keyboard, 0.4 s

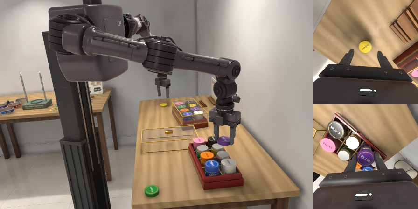R 232 475 880, 0 100 -1, 76 -1 -65, 53. L 10 531 1695, 0 100 -1, 69 -1 -73, 72. Base. Camera 613, -2 33 94, 100 7 0

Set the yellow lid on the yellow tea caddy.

R> x9 L> a1 f17 w1
